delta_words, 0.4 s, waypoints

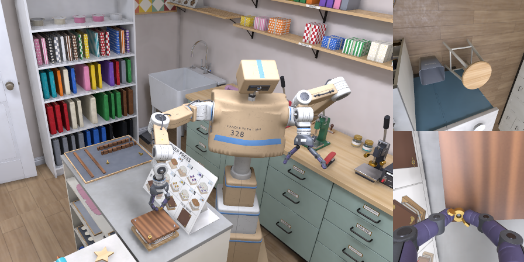R -119 1093 1241, 0 100 0, -85 0 -53, 10, tips 0 -13 146, 0 14 146. L 524 838 1254, 6 91 -42, 61 -36 -70, 126, tips 0 101 127, 0 -100 130. Base. Camera 2031, 3 48 88, 100 -5 0

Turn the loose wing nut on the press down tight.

R left 1 near 1 open 24t500483499i500517499 L right 0t500500499i500498499 B500500500
